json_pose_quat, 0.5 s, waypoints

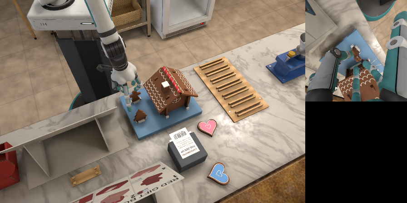R 363 301 132, -4 12 -99, -39 91 12, 38, tips 0 -27 147, 113 -37 129, 15 22 147, -16 22 147, -113 -37 129. Base. Camera 964 413 927, -55 -1 -83, 0 100 -2
{"arm": {"position": [0.363, 0.301, 0.132], "rotation": [0.007, 0.198, -0.978, -0.062], "gripper": 0.038, "thumb": [0.000, -0.027, 0.147], "index": [0.113, -0.037, 0.129], "middle": [0.015, 0.022, 0.147], "ring": [-0.016, 0.022, 0.147], "little": [-0.113, -0.037, 0.129]}, "base": [0.000, 0.000, 0.000]}

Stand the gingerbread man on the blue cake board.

{"arm": {"position": [0.324, 0.282, 0.193], "rotation": [0.008, 0.198, -0.978, -0.061], "thumb": [0.000, -0.026, 0.146], "middle": [0.016, 0.022, 0.146], "ring": [-0.016, 0.022, 0.146]}}
